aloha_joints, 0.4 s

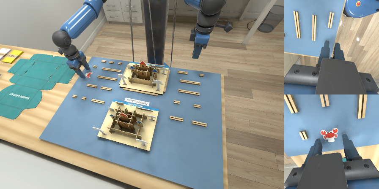R joints 12 7 78 0 -86 -102, 470 -294 857, 0 1 -100, 100 1 0, 54. L joints 19 -13 120 0 -106 -109, 335 301 964, 1 0 -100, -100 0 -1, 15. Torso joints 832. Base. Camera 867 227 1421, -48 -22 -85, -27 96 -9
[0.324, -0.235, 2.088, 0.001, -1.846, -1.896, 0.15, 0.203, 0.131, 1.366, 0.007, -1.497, -1.785, 0.58, 0.832, 0.000, 0.000, 0.000]

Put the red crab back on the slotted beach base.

[0.323, -0.235, 2.088, 0.001, -1.846, -1.896, 0.15, 0.206, 0.130, 1.349, 0.007, -1.480, -1.786, 0.58, 0.832, 0.000, 0.000, 0.000]
